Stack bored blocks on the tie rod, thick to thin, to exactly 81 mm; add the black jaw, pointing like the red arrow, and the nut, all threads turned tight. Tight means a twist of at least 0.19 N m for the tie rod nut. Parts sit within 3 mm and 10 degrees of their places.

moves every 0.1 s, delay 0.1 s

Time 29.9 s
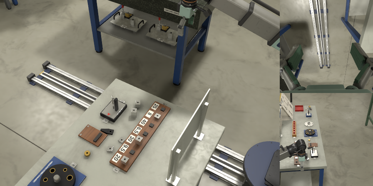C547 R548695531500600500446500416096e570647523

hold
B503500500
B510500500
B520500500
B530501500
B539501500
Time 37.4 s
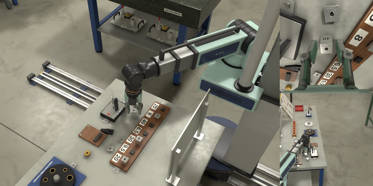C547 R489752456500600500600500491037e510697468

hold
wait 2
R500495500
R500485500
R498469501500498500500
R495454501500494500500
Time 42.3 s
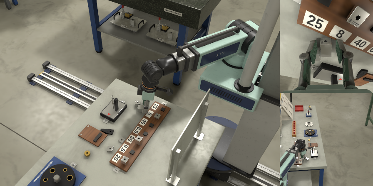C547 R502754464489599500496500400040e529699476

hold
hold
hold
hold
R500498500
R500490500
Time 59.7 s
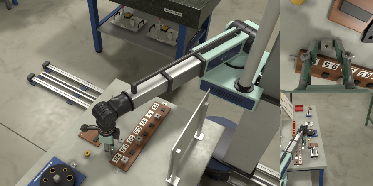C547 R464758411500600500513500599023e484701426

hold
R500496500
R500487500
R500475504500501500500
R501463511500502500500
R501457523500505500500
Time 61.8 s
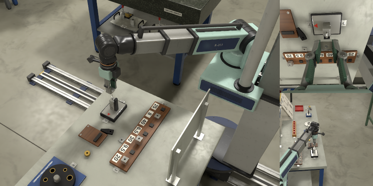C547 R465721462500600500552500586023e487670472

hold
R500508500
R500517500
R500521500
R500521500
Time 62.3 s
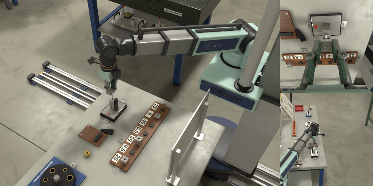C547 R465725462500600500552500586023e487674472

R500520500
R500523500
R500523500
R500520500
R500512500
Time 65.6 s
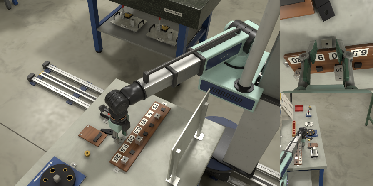C547 R475755423500600500561500579040e495699438

R500506501500501500500
R500510501
R500510501
R499505500500501500500
hold
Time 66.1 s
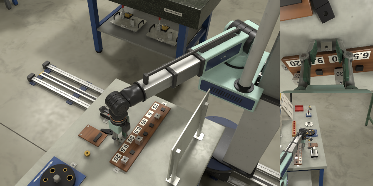C547 R475758423500600500562500578040e495701438

hold
R500500500
R500500500500500500460
hold
hold
hold
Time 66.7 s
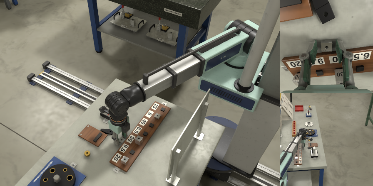C547 R475758423500600500562500578027e495701438

hold
hold
R500495500
R500487500
R499474504
R498461511500499500500
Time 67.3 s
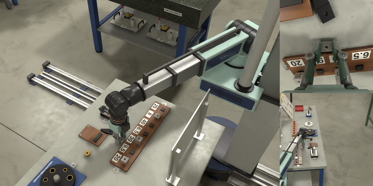C547 R475755423500600500562500578023e495698438

R495453522500498500500
R492451533500497500500
R489454542500496500500
R487459548501495500500
R487462551501495500500
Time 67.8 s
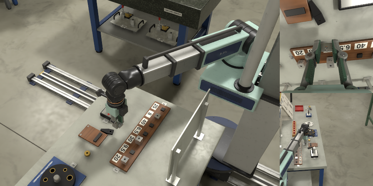C547 R472736435500600499559501580023e492681450

R486465553501495500500
R486469553500495500500
R486473552500495500500
R488481543500496500500
R492491531501497500500
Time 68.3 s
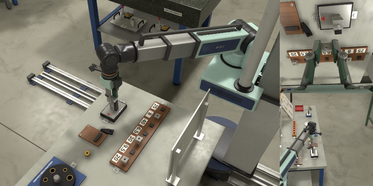C547 R466722457500600499553501585023e487670469

R495499518
R498502508
hold
hold
R500500500
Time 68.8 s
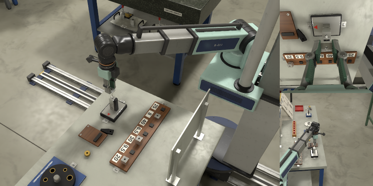C547 R464721463500600500552500586023e486670472

hold
R500501500
R500508500
R500515500
R500518500
R500518500
R500517500
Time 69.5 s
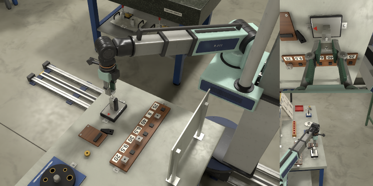C547 R464726463500600500552500586023e486675472

R500517500
R500517500
R500514500
R500509500
R500505500
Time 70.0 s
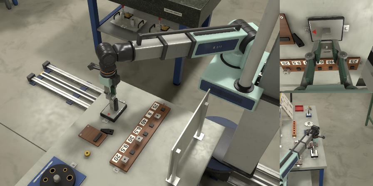C547 R464733463500600500552500586023e486680472

hold
hold
R500500500500500500517
hold
hold
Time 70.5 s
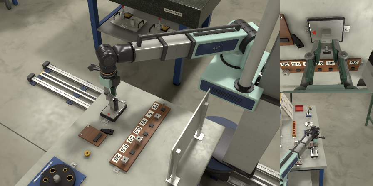C547 R464734463500600500552500586039e486681472

hold
R500499500
R500490500500502500500
R500480498500506500500
R500472492500520500500
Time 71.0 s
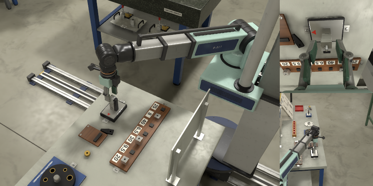C547 R464731463500600500554500584040e486678472

R501472486500536500500
R501480480500552500500
R501491476500562500500
R501501474500567500500
R501509474500570500500
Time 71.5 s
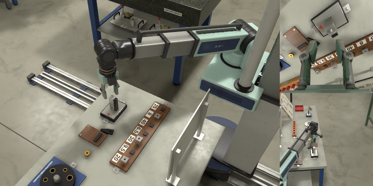C547 R464724455500600500596500529040e486672465

R501515474500570500500
R501519474499570500500
R502522473499570500500
R502526473499571500500
R502529474500571500500
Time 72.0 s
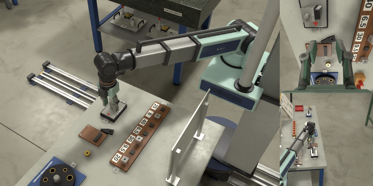C547 R465732444500600500574500433040e487679456

R501534473500570500500
R501541474500569500500
R501546476500564500500
R501544482500548500500
R501537490499529500500
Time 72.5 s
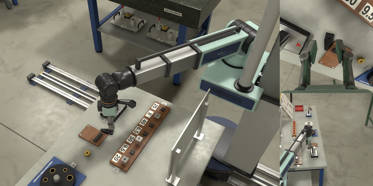C547 R466749433500600501489501401040e487693446

R500523496499513500500
hold
hold
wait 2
R500503500
R500506499500501500500
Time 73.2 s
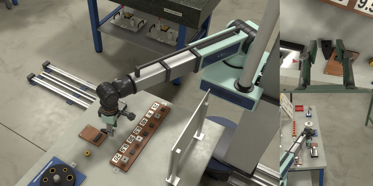C547 R466754432500600500478500403040e487698446

R500509499
R500509500
R500506500
R500503500500500500460
hold
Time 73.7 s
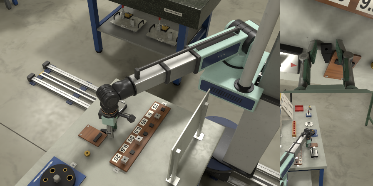C547 R466758432500600500477500403040e487701445

hold
hold
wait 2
R500499500
R500492500
R500482500
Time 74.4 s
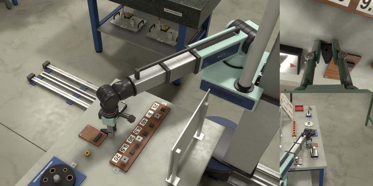C547 R466758432500600500477500403024e487701445

R500467501
R500455503500497500500
R500449512500487500500
R500448523500474500500
R501452535500461500500
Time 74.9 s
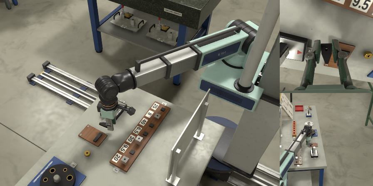C547 R466742434500600500485500401024e487686448

R501457543500452500500
R502463548501446500500
R502468551501443500500
R502473549501444500500
R501480545500449500500
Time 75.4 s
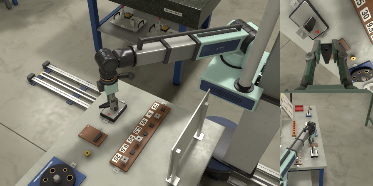C547 R466725453500600500554500416024e488672465

R501490533500461500500
R500499521500475500500
R500503510500487500500
hold
hold
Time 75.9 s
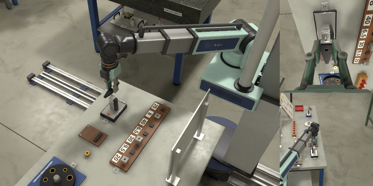C547 R466722464501600500585499448024e488671474

hold
hold
R500506501
R501512502
R501517502
R501517501
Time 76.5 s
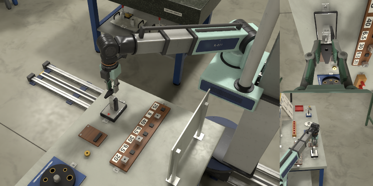C547 R466724464501600500586499449024e488673474

R500515501
R500513500500500501500
R500512500
R500511500
R500508500
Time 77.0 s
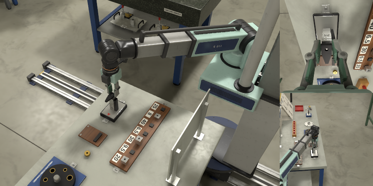C547 R466731465500600500586500449024e489679474

hold
hold
hold
R500501500500500500516
hold
hold
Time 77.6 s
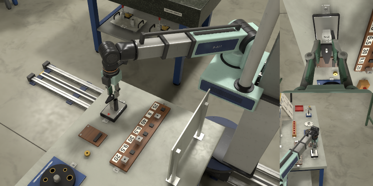C547 R466732465500600500586500449031e489679474

hold
R500495499500499500500
R499486497500498500500
R494480487500490500500
R487480471500479500500
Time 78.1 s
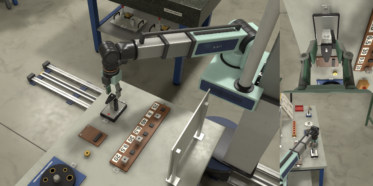C547 R466730464500600500587500450040e489676473

R480488455501467500500
R476498443501458500500
R474507439500454500500
R473513437500453500500
R473518438500453500500
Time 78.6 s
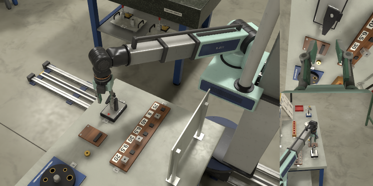C547 R458727444500600500600500500040e478675453

R473521439500454500500
R474525440499455500500
R475529441499456500500
R477533445499458500500
R479539449500461500500
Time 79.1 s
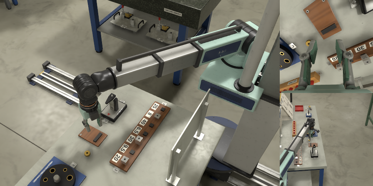C547 R447737418500600500579500562040e467684429

R483539460500470500500
R489537474500480500500
R494527487
R498516496
hold
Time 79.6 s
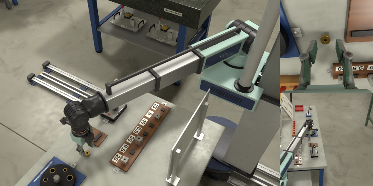C547 R441752405500600500553499585040e461696419

hold
hold
R500504500
R500508500
R500512500
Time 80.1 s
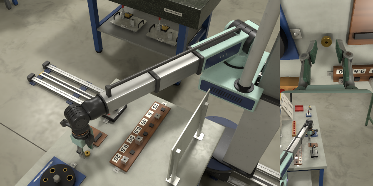C547 R441754405500600500553500585040e462697419

R500512500
R500509500
R500504500
hold
R500500500500499500460
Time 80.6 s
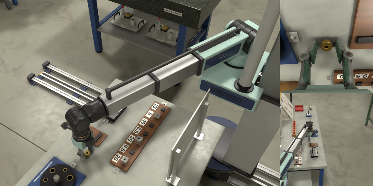C547 R441757405500600500553500585040e462700419

hold
hold
hold
R500498500
R500490500
